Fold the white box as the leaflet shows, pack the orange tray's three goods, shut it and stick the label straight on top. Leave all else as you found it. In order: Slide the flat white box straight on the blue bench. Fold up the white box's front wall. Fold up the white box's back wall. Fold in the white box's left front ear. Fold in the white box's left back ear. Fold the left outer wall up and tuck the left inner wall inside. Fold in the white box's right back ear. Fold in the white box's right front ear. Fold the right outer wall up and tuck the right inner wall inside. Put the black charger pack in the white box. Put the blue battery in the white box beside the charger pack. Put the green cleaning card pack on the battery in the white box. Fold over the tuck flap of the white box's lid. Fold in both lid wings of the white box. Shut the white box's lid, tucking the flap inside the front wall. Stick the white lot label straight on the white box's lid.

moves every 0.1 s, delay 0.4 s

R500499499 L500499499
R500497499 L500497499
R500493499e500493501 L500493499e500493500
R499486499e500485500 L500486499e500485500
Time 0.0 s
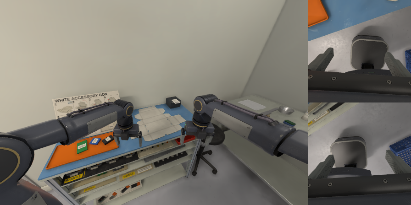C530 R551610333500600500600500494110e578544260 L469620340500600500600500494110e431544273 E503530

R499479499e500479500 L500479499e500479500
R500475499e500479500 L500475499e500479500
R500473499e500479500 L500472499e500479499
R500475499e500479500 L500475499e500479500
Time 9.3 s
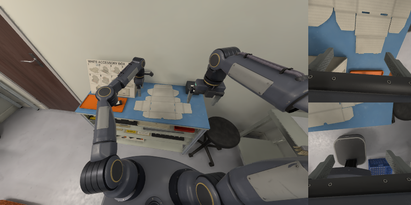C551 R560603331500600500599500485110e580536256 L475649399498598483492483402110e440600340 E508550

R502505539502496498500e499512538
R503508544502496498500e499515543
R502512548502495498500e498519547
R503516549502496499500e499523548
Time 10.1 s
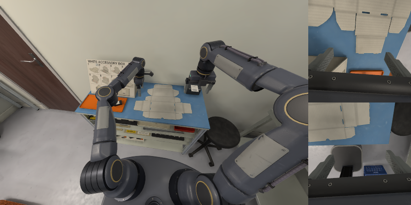C551 R561607358504600503600496495110e579545283 L475649399498598483492483402110e440600340 E508550

R515539539501500501500e502543538
R517541533500502502500e502545534
R517540526e503542528
R517540521499503502500e501541523
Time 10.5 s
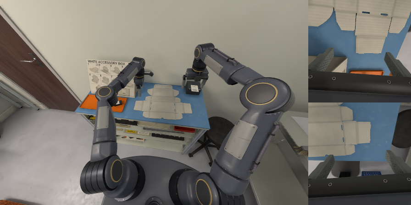C551 R565619379504600503600496498110e579560302 L475649399498598483492483402110e440600340 E508550

R516536515499503501500e500536519
R515531510499503501500e500532515
R511524506499502501500e500526510
R509517503
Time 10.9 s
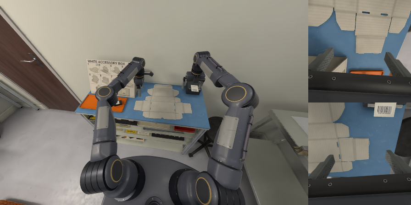C551 R572636392502600502600498496110e580577314 L475649399498598483492483402110e440600340 E508550

R504509501500501500500
hold
hold
hold
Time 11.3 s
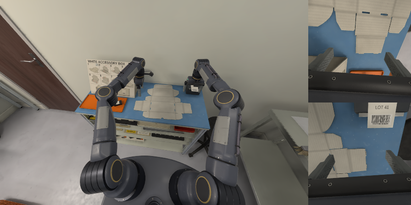C551 R577648396500600500600500492110e581586318 L475649399498598483492483402110e440600340 E508550

hold
hold
R499498496
hold
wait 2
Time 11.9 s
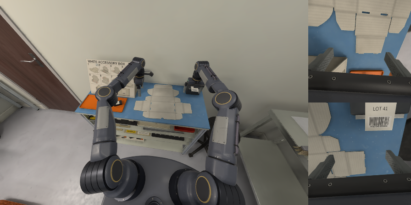C551 R578650397500600500600500491110e581588318 L475649399498598483492483402110e440600340 E508550

R500509498500500500470 L500509498500501499460
R500518498 L500518498500501499460
R500523498 L499523497500500500460
R500521497 L500522497
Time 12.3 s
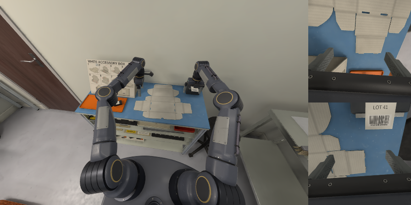C551 R578650397500600500600500491110e582587318 L475649399498598483492483402110e440600340 E508550

R500521496501499500500 L500521496500500500460
R500521496 L500521496500500500460
R500521496 L500521496500500500460
R500521496 L500521496500500500467
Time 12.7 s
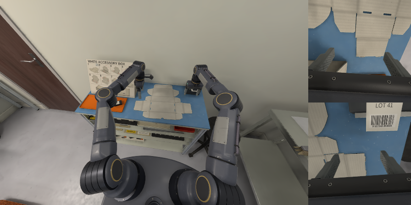C551 R578657396500600500600500491081e583589318 L475657399499598482492482402099e438603340 E508550

R500520496 L499520496e496513499
R500518496 L500519495e497514500
R499519494 L500519495e497513499
R499518494 L500517494e496512499
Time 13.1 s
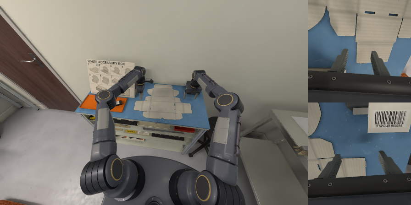C551 R578667395500600500600500492080e585591318 L475666398498598482492482402041e436607340 E508550

R500511493e505504499 L499510493e494507499
R499502491e507499497 L499503491
R499502484499501500500 L499503486500501500500
R499502478 L499503483499502500500
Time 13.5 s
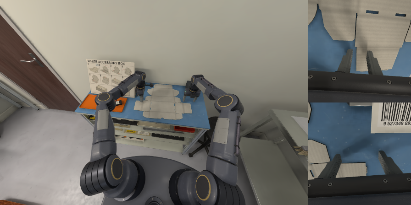C551 R578675394500600500600500492080e586593318 L475674396498598482492482402030e434611340 E508550

R498502472499502500500 L498503480498502500500
R498502469499503500500 L498503480498503500500
R498502468499503500500 L498503481498503500500
R498502470499503500500 L498503482498503500500
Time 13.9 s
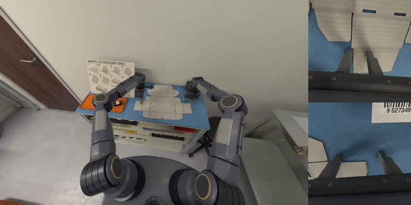C551 R578676390500600501600500491080e589593316 L475675393499599485491485402030e430612339 E508550

R499502476 L498503485498503500500
R499500482499502500500 L499502489
R499492491 L500493495
R496482497 L501484496499500500500e501495500
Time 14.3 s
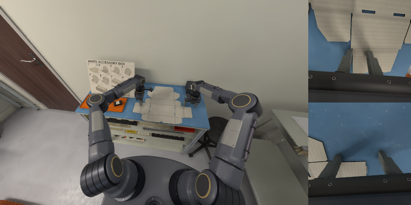C551 R577676380500600501599500487080e594585311 L474675387498599485487484402030e424611337 E508550

R477473495 L508480486504500499500e492491496
R456473488 L516483470510500499500e479488489
R450481487501500500500 L524486455515500498500e475485486
R458493491502500500500 L530489447518500497500e480483487
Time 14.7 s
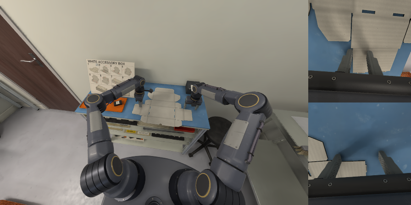C551 R577674374500600500599500485080e596580307 L474674384498599483485483403030e422610336 E508550

R463503494503500500500 L535494443520500497500e488485491
R464508496506500500500 L537497443522500497500e502487499
R469508498506500500500 L539503443524500496500e517492508
R484505498504500500500 L540512446525500496500e539500519
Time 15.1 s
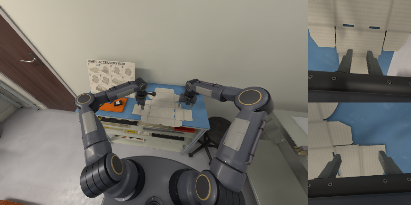C551 R561666371500600501599500485080e591573306 L482667371500600500485500401030e415605333 E508550

R496501499 L534514458521500496500e545507522
R501499499500500500500 L518507478511500497500
hold
R499500499 L499500499500500500500
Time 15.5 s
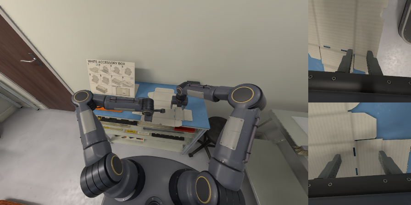C551 R547668370501600508599500485080e585570308 L497667347505594533485533407030e416599332 E508550

hold
hold
hold
hold
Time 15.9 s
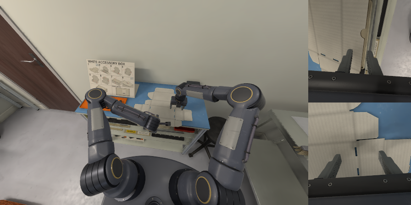C551 R546669370501600509599500485080e584570309 L503671339508588546487547413030e428601337 E508550

R501499500
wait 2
R500500499
hold
R500501499 L500500500
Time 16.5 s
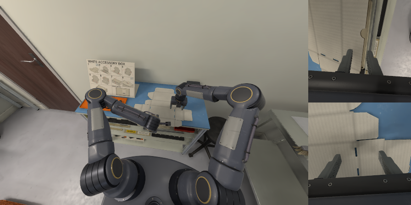C551 R547669370501600509599500485080e584571309 L503671339507588546486547413030e428601337 E508550

R500508499 L501507501501500500500
R499517498 L501516503503500499500
R499519498 L501517505
R500514499 L501513507502500500500
R500508499 L502507510
R500507499e502507503 L502503510e497505500
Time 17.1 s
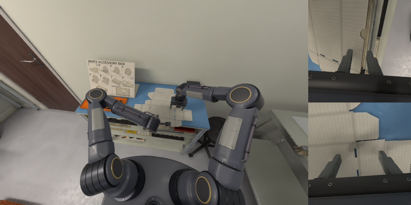C551 R547671370501600509599500485080e584571309 L504673340508588547486548413030e428602338 E508550

L501498508
L501494506
L501488504
R500507499500500500500 L501484504
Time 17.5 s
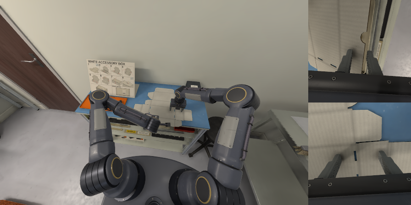C551 R547676371501600509599500485080e583574312 L504678343508587549487550414030e429605339 E508550

L502481507498500500500
L502479510495500500500
L503478515493500501500e494489496
L505479519491500501500
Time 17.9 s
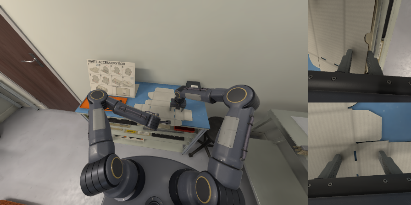C551 R547675371501600509599500485080e584574312 L504675345508587549486549414030e428604339 E508550

L506483524489500501500
L506488527489500501500
L506496528489500501500e508507504
L505502528489500501500e508511505
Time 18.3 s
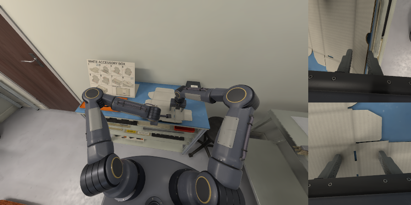C551 R547676371501600509599500484080e583575312 L505666350506592539485539409030e426598337 E508550

L504509526493500501500e511513506
L503513521
L502515515
L502515510
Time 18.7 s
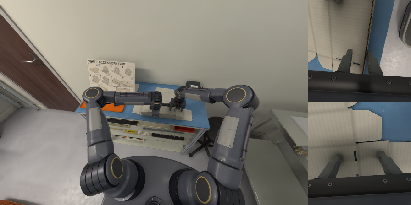C551 R547676371501600509599500484080e583574312 L507663360504597524484525404030e427598337 E508550

L501513506
L500513504
L500513504
L500512503
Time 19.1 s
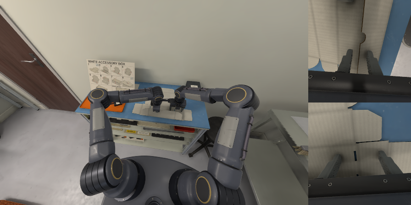C551 R547676371501600509599500484080e583575312 L508668368503598520484520403030e431603339 E508550

hold
hold
hold
hold
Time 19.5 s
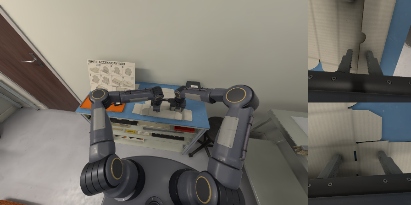C551 R547676372501600509599500484080e583575313 L509669369503598520484520403030e431603340 E508550

R502495498500499500530 L500510501
R505482497 L500510501
R509471498500503503500 L500510500
R513467498499510508500
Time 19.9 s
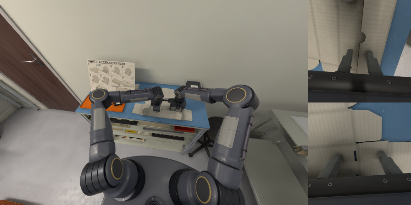C551 R547675371501600509599500484080e583575312 L509669369503598520484520403030e431604340 E508550

R520467499497523518500 L500511500
R525467499494534527500e543500472
R524474500494535527500e541505474 L500511500
R519482501494531523500
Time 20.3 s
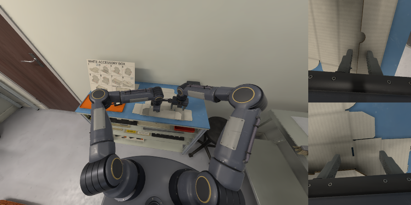C551 R549668370499600509598503481090e585571309 L509669369503598520484521403030e431604339 E508550

R515486501493527520500
R515487501493527520500 L500511500
R515489502489529520500
R514492503484531521500 L500511500
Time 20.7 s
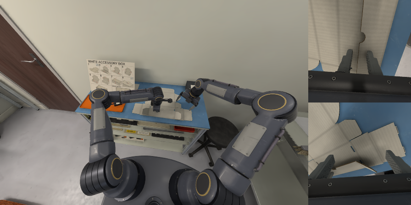C551 R558656370469595509574530440110e599569298 L508670370503598520484521403030e431604340 E508550

R511496504480529521500
R509499504478527520500
R507500504477524519500
R506501504476524520500e509522506
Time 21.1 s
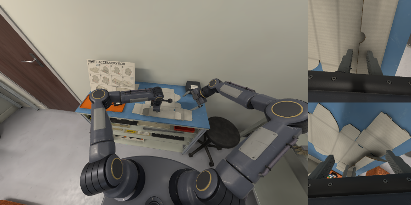C551 R565651371448584515533536413110e608572292 L508670370503598520484521403029e431604340 E508550

R506503504474523521500e509525506
R505503504471523522500e508527507
R504505504468522523500
R503506503466521525500
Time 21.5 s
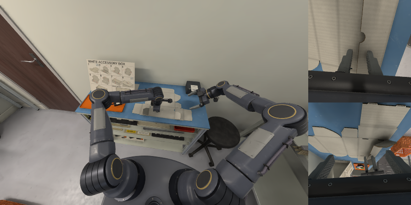C551 R569650373428568513484503401110e613580293 L508670370503598520484521403030e431604339 E508550

R502508502463520526500
R502509501462517526500
R501506501475510518500
R500502500491504507500
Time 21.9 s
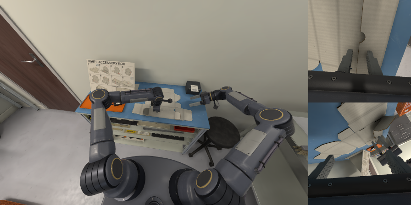C551 R571652375414550513463458417110e615589295 L508670370503598520484521403029e431604339 E508550

hold
hold
hold
hold
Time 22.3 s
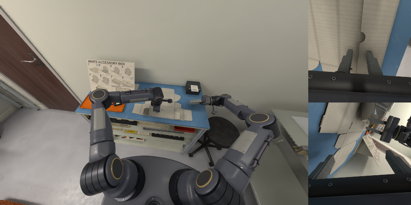C551 R571655375405527515469419451110e617602298 L508670370503598521484521403029e431604339 E508550

hold
L499506497
L499497492499500500500
L497487485497500500500e496495498
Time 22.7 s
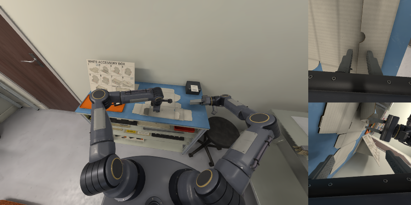C551 R572655375405527515469419451110e617602298 L508670370503598521484521403029e431604339 E508550

R499499499 L496484477492500501500e496495498
L495489472488500501500e500500500
L496497472487500502500
L496503476489500502500
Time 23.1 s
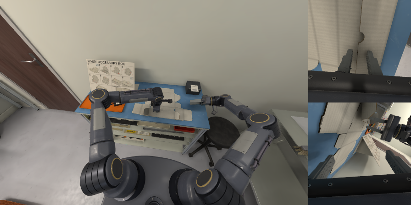C551 R571655375405527515469419451110e617602297 L508669368503598520484520403029e430603339 E508550

L498503485493500501500
hold
L499500498
hold
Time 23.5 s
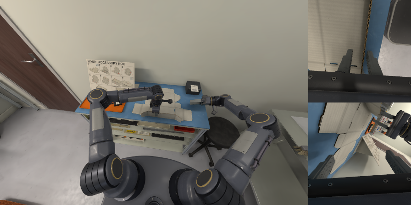C551 R571655375405527515469419451110e617602297 L506666357501600504484504401030e429603338 E508550

hold
hold
R498499499 L499500500
L498501500
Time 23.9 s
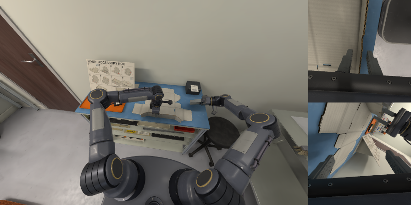C551 R571655375405527515469419451110e617602297 L506667355500600500484500401030e429603338 E508550

hold
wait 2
L500499499500500500491
hold
hold
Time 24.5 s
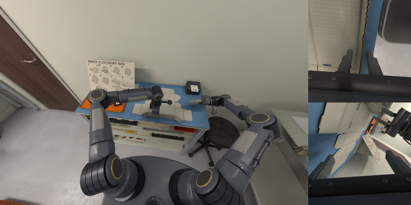C551 R571655375405527515469419451110e617602297 L506667355500600500484500401030e429603338 E508550

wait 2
L499500499500500500491
hold
L499500499500500500495
hold
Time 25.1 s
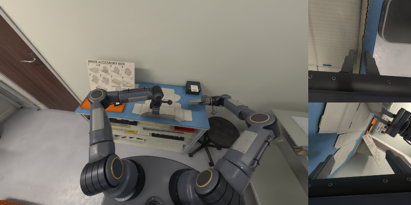C551 R571655375405527515469419451110e617602297 L506667355500600500484500401021e429603338 E508550

L499499499500500500497
hold
hold
hold
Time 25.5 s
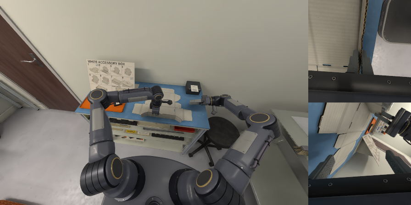C551 R571655375405527515469419451110e617602297 L506667355500600500484500401004e429603338 E508550

hold
R498505499 L501489500498500500500
R497510499 L504478500496501500500e507494501
R495512500 L510470498496501501500e513491502
R494510500 L515469494496500501500
R492507500 L516472493497499500500
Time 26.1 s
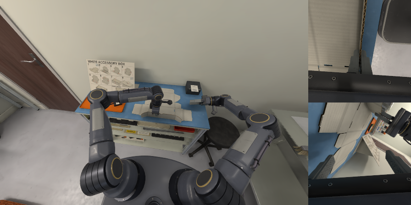C551 R571655375405527515469419451110e617602298 L506667355500600499484499401002e430603338 E508550

R491504500 L513480493497499500500
R485502501 L507489495
R479500502
R471499503 L499499499
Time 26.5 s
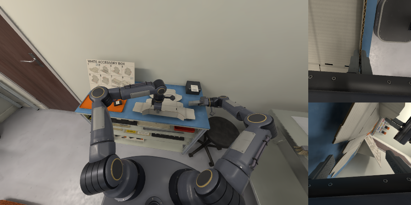C551 R569660375405527515469419451110e616604299 L511654354499600493484493402002e436597339 E508550

R464499504e493500508
R457499505e490499510
R456499505e489500511 L500502499
R472499503 L499512500503500499500
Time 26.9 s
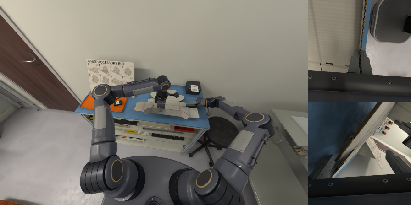C551 R564661376405527515469419451110e615604300 L513651353499600491485491402002e438596339 E508550

R488499500500499500500 L500523500506500499500e496513502
L500530499506500499500
L500531499505500499500
L499524499503501499500
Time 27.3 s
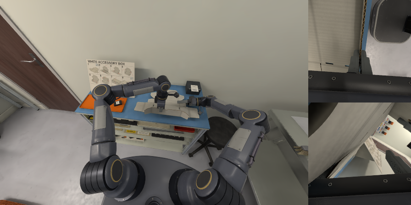C551 R546661379405528515469419451110e611603304 L513652352499600491485491402002e438597339 E508550

L499515499
L500507499
hold
hold
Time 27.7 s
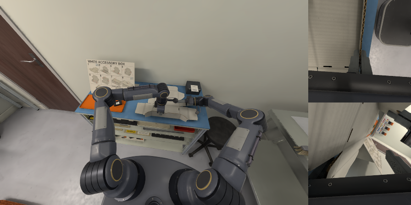C551 R545661379405528514469419451110e611604304 L513664353501600500485500401002e436602340 E508550

L499499498
L499499498500500501540
L499499499500500501540
L499499499500500501540
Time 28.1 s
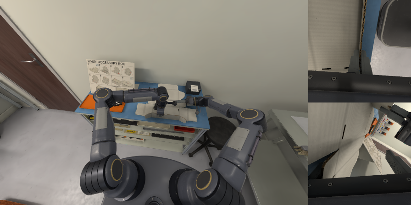C551 R545661379405527514469419451110e611604304 L514667353501600500485500401002e436603340 E508550

L499499499500501500540
L500499499500501500540
L500499499500500500531
hold
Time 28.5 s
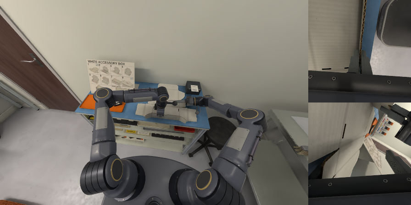C551 R545661379405527514469419451110e611604304 L513667353500600500485500401015e436603340 E508550

L499500499
L499501500
L500505504
L501509509e503510502
